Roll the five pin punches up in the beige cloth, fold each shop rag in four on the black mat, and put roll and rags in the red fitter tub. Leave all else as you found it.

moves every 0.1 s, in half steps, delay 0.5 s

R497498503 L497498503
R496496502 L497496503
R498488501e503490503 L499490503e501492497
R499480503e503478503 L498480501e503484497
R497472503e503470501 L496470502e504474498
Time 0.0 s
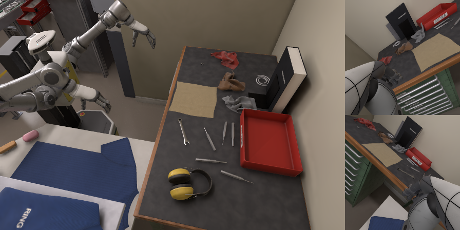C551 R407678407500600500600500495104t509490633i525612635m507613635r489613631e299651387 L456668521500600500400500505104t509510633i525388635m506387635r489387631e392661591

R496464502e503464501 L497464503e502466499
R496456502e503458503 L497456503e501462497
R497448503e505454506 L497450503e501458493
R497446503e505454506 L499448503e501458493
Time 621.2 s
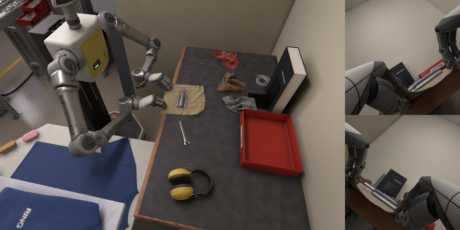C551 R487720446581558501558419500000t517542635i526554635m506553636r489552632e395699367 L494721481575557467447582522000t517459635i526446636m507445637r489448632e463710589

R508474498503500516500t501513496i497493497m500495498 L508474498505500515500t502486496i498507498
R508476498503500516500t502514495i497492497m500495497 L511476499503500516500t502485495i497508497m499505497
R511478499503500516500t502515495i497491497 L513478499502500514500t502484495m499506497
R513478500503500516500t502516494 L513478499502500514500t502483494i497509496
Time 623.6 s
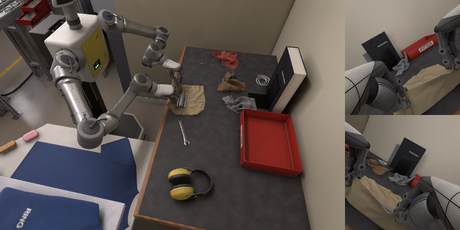C551 R501704443534593511594467493000t518545634i526553636m507552636r489552632e414667362 L508704478528593477411535530000t517456635i526446636m507446637r489449632e479688584

Rt501514496 Lt502484495
Rt501514496 Lt502485494
Rt501514495 Lt502485494
R501498502t501513495i496490496 L500496500501500502500t502485494
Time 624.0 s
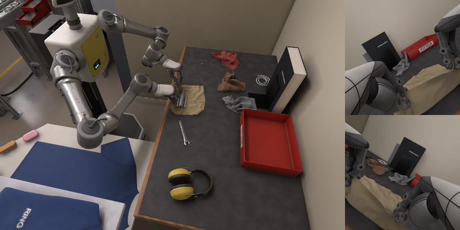C551 R501704443534593511594466493000t518544634i526553635m507552636r489552632e414667362 L509704479528593476411535530000t517456635i526446636m507447637r489449632e479688584

R503496501500500504500t501513495 L504494500501500506500t502484495
R509492500502500508500t501513495e512478501 L509494500502500508500t502484495
R511492499502502510500t501513495e514474502 L511492499502500510500t502484495
R514490498501502513500t501513495 L513490500501498513500t502485494
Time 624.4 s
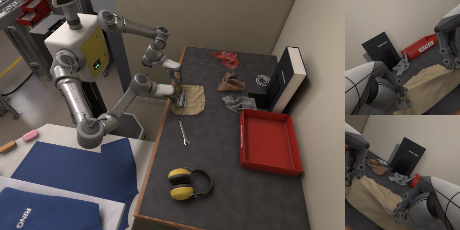C551 R501704443534593511594466493000t518545635i527554636m507553636r489552632e414667362 L509704478528593476411535530000t517456635i526446636m507447637r489449632e479688584

R516488497503500516500t501513495 L515488500502498514500t502485494
R519488498505500515500t502516494i497489495m499494497 L519490498502500514500t502485494
R518490496505502515500t502519493i496487495m499493497 L518492496503500516500t502483494i497511496m499507496
R516494497503500516500t502522491i495486494m499492496 L516494497503500516500t502484495i497510496
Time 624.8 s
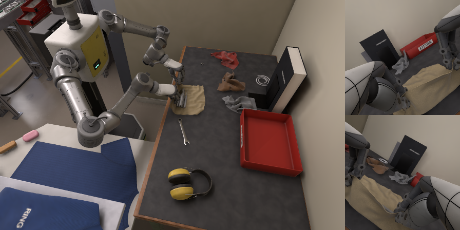C551 R503703443529595512595471493000t518545634i526554636m507552636r489552632e416664363 L510703478523595478409529531000t517456635i526446636m507446637r489449632e480685584

R514496498503500516500t503524489i494484493m500491495 L517496499503500516500t502482493i496511495
R514498498502500514500t503526488i495482492m500490495 L515498500503500516500t502483494i496510496
R516498497502498514500t503525489i496482492m499491495 L517498499502500514500t502481493i496511496
R518500496503500516500t502522491i494486494m498492496 L516500497502500514500t502478492i497512495m499508496
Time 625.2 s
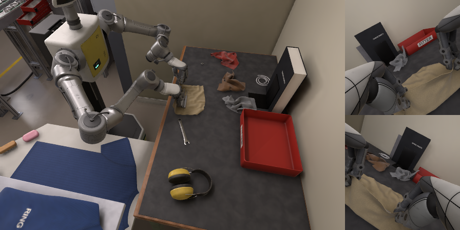C551 R507702442518597515598483491000t518545634i527554636m506552636r489552632e420658364 L514702477512597480406518531000t517456635i526446636m507447637r489449632e482681582

R516500497503500516500t502523490i494485493m498492495 L516500497502500514500t502480492i497511495m499507496e508482490
R514498498503500512500t503526488i493485493m499491495 L514500498502500514500t502483494i497511496
R511500499502500510500t503525489 L511498499501502513500t502483494
R506500499502500508500t503528487i498482492 L507498501502502508500t502485495i497510496m499507497
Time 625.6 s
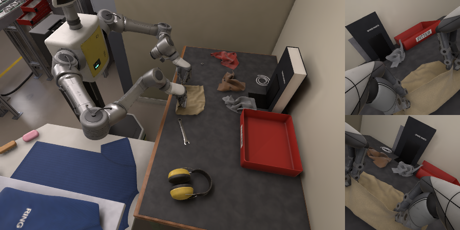C551 R510702441506598517600495492000t518546634i527553635m508552636r489552632e423654366 L518702477500598482405505531000t517456635i525447635m507447636r489449632e484678580

R504498500501498506500t503529487i494485493m500491495 L504498500500500504500t502485495
Rt502522491i495489495m500493496 L503498501t502485495
R501496502500500500500t501514495i497492496m500496497 Lt502485495
Rt501513495 Lt502485494
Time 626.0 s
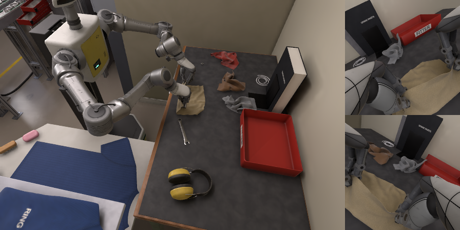C551 R514702441495598519599507492000t517544635i527551634m506551636r489552632e426651368 L521703476488598484405493532000t517456635i526446636m507446637r489449632e485675578

R498498501t501513495 Lt502485494
Rt501513495i497491496 Lt502485494
Rt501513496 Lt502485495
Rt501513496 Lt502485495
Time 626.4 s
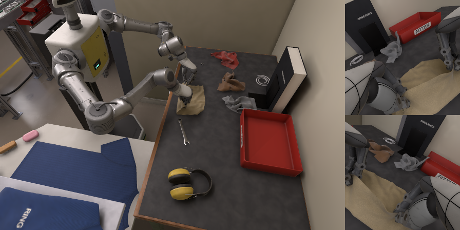C551 R514702441493598520599509492000t518545634i527553635m507552636r489552632e428650369 L521703476486598484406492532000t517455635i526445636m507446637r489449632e485674577

R496498500t501513496 Lt502485495
Rt501513495 Lt502485495
R498498501t501512495 Lt502485495
Rt501512495 Lt502485495
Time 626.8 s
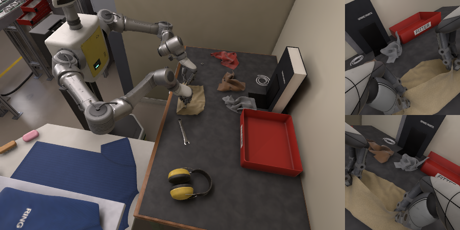C551 R514702440493598520599509492000t518545634i527553635m507553636r489552632e428650369 L522703476486598484405492532000t517456635i526446636m507446637r489449632e485674577

Rt501513495 Lt502485494
Rt501513496 Lt502485494
Rt501513496 Lt502485494
Rt501513496 Lt502485495
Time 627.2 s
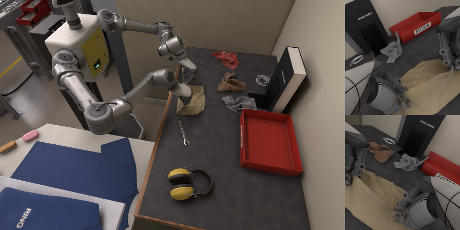C551 R514703440493598520599508492000t518545634i527554635m507553636r489552632e427650369 L521703476487598484405492532000t517456635i526446636m507446637r489449632e485674577

Rt501513495 Lt502485495
Rt501512495 Lt502485495
Rt501512495 Lt502485495
Rt501512495 Lt502485495
Rt501513495 Lt502485495
Rt501513496 Lt502485495
Rt501513496 Lt502485494
Rt501513496 Lt502485494
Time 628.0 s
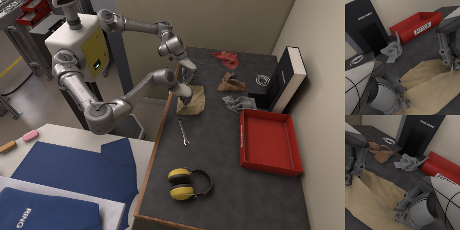C551 R514703440493598520599509492000t518545634i527554635m507553636r489552632e427650369 L522703476487598484405492532000t517456635i526446636m507447637r489449632e485674577

Rt501513495 Lt502485494
Rt501512495 Lt502485495
Rt501512495 Lt502485495
Rt501513495 Lt502485495
Rt501513496 Lt502485495
Rt501513496 Lt502485495
Rt501513496 Lt502485495
Rt501513495 Lt502485495
Rt501512495 Lt502485494
Rt501512495 Lt502485494
Rt501512495 Lt502485494
Rt501513496 Lt502485495
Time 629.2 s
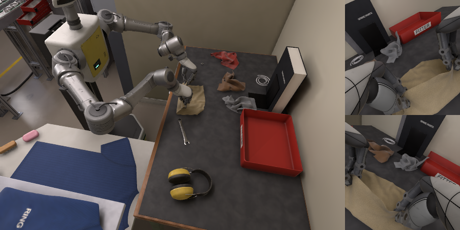C551 R514703440493598520599509492000t518546634i527554635m507553636r489552632e427650369 L522703476487598484405492532000t517456635i526446636m507446637r489449632e485674577

Rt501513496 Lt502485495
Rt501513496 Lt502485495
Rt501513495 Lt502485495
Rt501512495 Lt502485495
Rt501512495 Lt502485495
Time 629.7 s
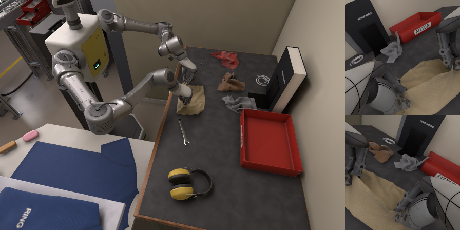C551 R514703440493598520599509492000t518545634i527554635m507553636r489552632e427650369 L522703476487598484405492532000t517456635i526446636m507447637r489449632e485674577

Rt501513495 Lt502485495
Rt501513496 Lt502485494
Rt501513496 Lt502485494
Rt501513496 Lt502485494
Rt501512495 Lt502485495
Rt501512495 Lt502485495
Rt501512495 Lt502485495
Rt501513495 Lt502485495
Rt501513496 Lt502485495
Rt501513496 Lt502485495
Rt501513496 Lt502485495
Rt501513495 Lt502485494
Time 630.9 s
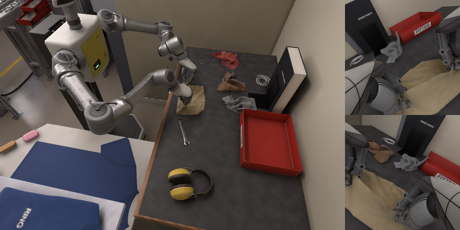C551 R514703440493598520599509492000t518545634i527554635m507553636r489552632e427650369 L522703476487598484405492532000t517456635i526446636m507447637r489449632e485674577

Rt501512495 Lt502485494
Rt501512495 Lt502485494
Rt501512495 Lt502485495
Rt501513496 Lt502485495
Rt501513496 Lt502485495
Rt501513496 Lt502485495
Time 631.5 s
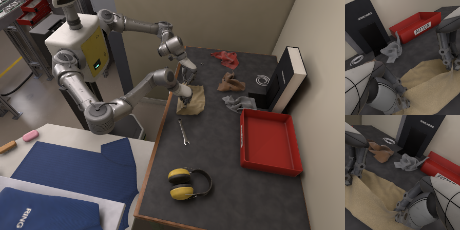C551 R514703440493598520599509492000t518546634i527554635m507553636r489552632e427650369 L522703476487598484405492532000t517456635i526446636m507447637r489449632e485674577

Rt501513495 Lt502485495
Rt501512495 Lt502485495
Rt501512495 Lt502485495
Rt501513495 Lt502485494
Rt501513496 Lt502485494
Rt501513496 Lt502485494
Rt501513496 Lt502485495
R503500501501500502500t501512495e510492507 L500500500502500504500t502485495
R506502499501500506500t501512495e516492510 L506502499502500505500t502485495
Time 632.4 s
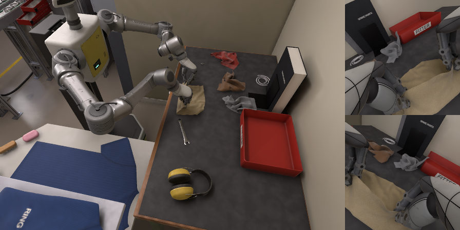C551 R514703440493598520599509492000t518545634i527554635m507553636r489552632e427650369 L522703476487598484405492532000t517456635i526446636m507447637r489449632e485674577

R511504499502500508500t501512495e520496515 L513504499502500508500t502485495
R514508498503498512500t501513495 L515508500502502510500t502485495
R519510498502498514500t501514495i496490496m499494497 L519510498502502514500t502483494i497511496m499507496
R521514497503498516500t501513496 L521516497503502516500t502485495i497510496
R523514496503498516500t501515494i495489496m499493497 L523514496503502516500t502483494i497511496
R518516496503500516500t502518493i495487495 L518516496503500516500t502485495i497510496
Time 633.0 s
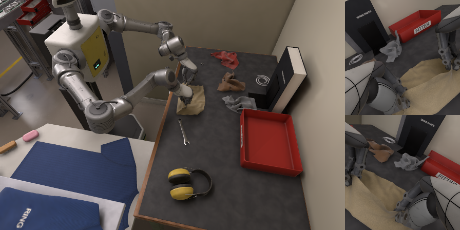C551 R516704440489597521599513492000t518545634i527554635m507553636r489552632e429649370 L523703475482597485406488532000t517456635i526446636m507447637r489449632e486674576

R514518498503500516500t502516494i496488496 L515518500503500516500t502482493i496512495
R513520499503500516500t502520492i497487494m500493496 L513520500503500516500t502485495i497510496
R511518499504500514500t503523491i496486494m500492496 L511518499502500514500t502485495
R508514498503500512500t503526489i495486493m500491495 L506514499501500513500t502485495
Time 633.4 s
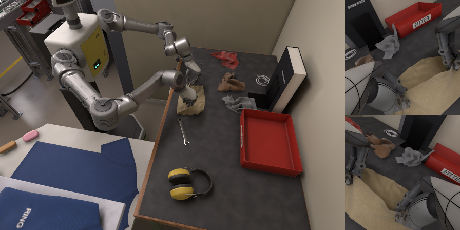C551 R519706439479595523597523495000t518545634i527554635m506553636r489552632e434649375 L527706475472595487408478533000t517456635i526446636m506447637r489449632e487672572

R504510500502500508500t503523491i495488495m499492496 L504510498502500508500t502485495
R503506501500500504500t502520492i496489495m499493496 L503506501500500504500t502485494i496510496
Rt501514495i496492497m499495497 Lt502485494
Rt501514495 Lt502485494
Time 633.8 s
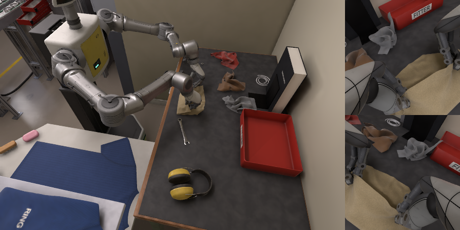C551 R522711439467591525593536496000t517543635i527552635m506552636r489552632e439650380 L530711474460591490412465532000t517456635i526446636m506446637r489449632e487672567

Rt502515495 Lt502485495
R498498501500500500500t501515495m499494497 Lt502485495
Rt501514495 Lt502485495
Rt501514495 Lt502485495
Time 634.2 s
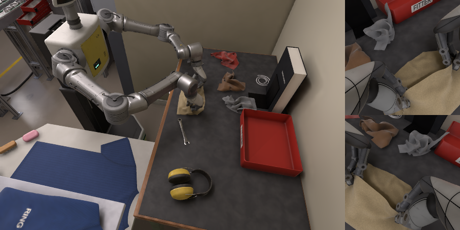C551 R524713438461588527591541496000t517543635i527551635m507552636r489552632e441651382 L531713474454588490414460532000t517456635i526446636m506446637r489449632e488672565

Rt501514495 Lt502485495
Rt501514495 L498498501t502485495
Rt501514495 Lt502485495
Rt501514495 Lt502485495
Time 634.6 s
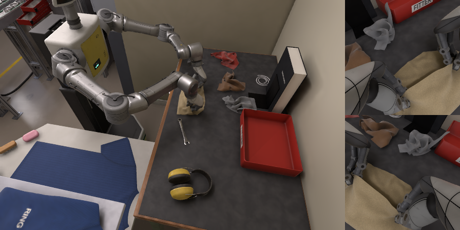C551 R524713438461588527591541496000t517544635i525553635m507553636r489552632e441651382 L531713474455589490414460532000t517456635i526446636m506447637r489449632e488672565

Rt501514495 Lt502485495
Rt501514495 Lt502485495
Rt501514495 Lt502485495
Rt501514495 Lt502485495
Rt501514495 Lt502485495
Rt501514495 Lt502485495
Rt501514495 Lt502485495
Rt501514495 Lt502485495
Rt501514495 Lt502485495
Rt501514495 Lt502485495
Rt501514495 Lt502485495
Rt501514495 Lt502485495
Rt501514495 Lt502485495
Rt501514495 Lt502485495
Rt501514495 Lt502485495
Rt501514495 Lt502485494
Rt501514495 Lt502485494
Rt501514495 Lt502485495
Rt501514495m499495497 Lt502486495i497510496m500506497
R498498501t500507497i499499499m500501499r499506500 L499500503501500502500t500493497i498503499m500500498r500494500
R500500500501500502500t499494499i500511501m500510500r499513500 L501500502t499506499i500491500m500489500r500487500
R502502499500500504500t498487500i501518501m500515500r500516500 L502500499502500504500t498514500i500484500m500486500r500482501
R504502500500498504500t498486499i500518499m500513499r500511500 L504502500502502504500t497516499i500483499m500487499r500488500
Rt498490500i500512499m500511499r500509500 L503502501t498511500i499488499m500490499r500491500
R501500502501500502500m500506500r500506500 L501500502501500502500i499496500
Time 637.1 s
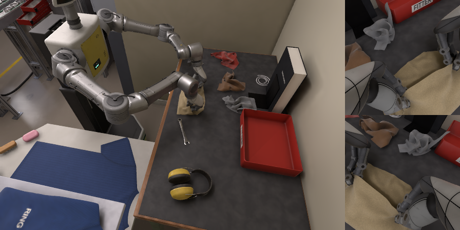C551 R524713438461588526591541496000t517544635i525553635m506553636r489552632e441651382 L531713474455589490414460532000t517456635i526446636m507446637r489448632e488672565

L498498501
R498498501i500499500
Rt500501500 Lt500499500
hold
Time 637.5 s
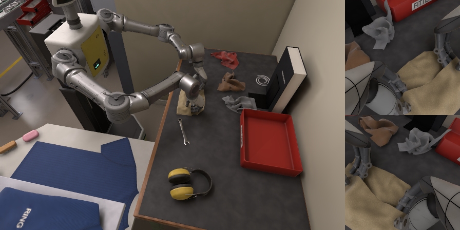C551 R525714438459587527590544497021t515531634i525570636m507567635r489567632e443651384 L532714474452587492416457533021t515469634i526430635m506433635r489432632e488671563

hold
R501496502499500498500t500498500i500503500m500503500r500502500 L501496502499500498500t500502500i500498500m500498500r500497500
R504492500498500495500t499497500r500503500 L504492500498500495500t500503500i500497500m500497500
R508488498498502492500 L511490499497498493500
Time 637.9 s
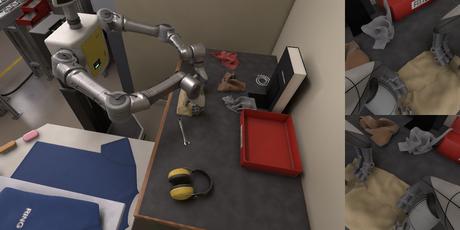C551 R525714438458587527590544497025t515530634i525571635m507572635r489572632e443651384 L532714474452587492416456532026t515470634i525428636m506428635r488428632e488671562

R513486499499502489500 L513488500498498490500
R515486500499502487500 L515484500496498486500
R517486499495502485500 L516484497497498484500
R516486501497502484500 L513486500497498484500
R512486501497502484500 L511486499497498484500
R510486502496502482500e498498496 L511486499497498484500
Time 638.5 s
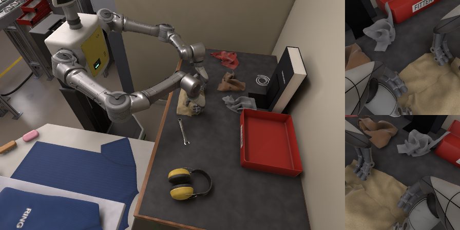C551 R527712438462589526591540496031t515527634i525574635m507574636r489575632e442651384 L534713473455589490414460532031t515473634i525426636m506425635r488425632e488671563

R512486501494500483500e497496497 L512486501497500484500
R512486503497500484500 L512488501497500484500e501498506
R511486504497500484500 L512488501497500484500
R511486504496500486500 L509486500498500486500
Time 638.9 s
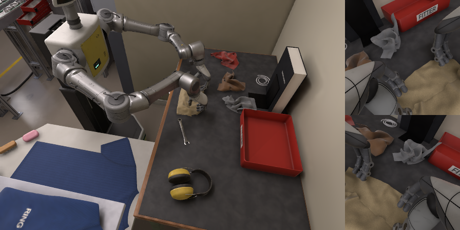C551 R531710437472593525595530494031t515527634i525574635m507574636r489575632e442651382 L539710473466593488410471532032t515473634i525425636m506425635r488425632e488671565

R508490503497500488500 L507490501497498488500
R505492502498500490500 L506492499498498490500
R503496501499502494500 L503494501499500494500
hold
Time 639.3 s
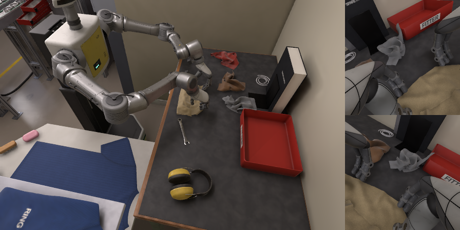C551 R535707437484596522598518493031t515527634i525574635m507574636r489575632e440650381 L542707472478596486407483532032t515473634i525425636m506425635r488425632e488670567

hold
R498496501
hold
hold
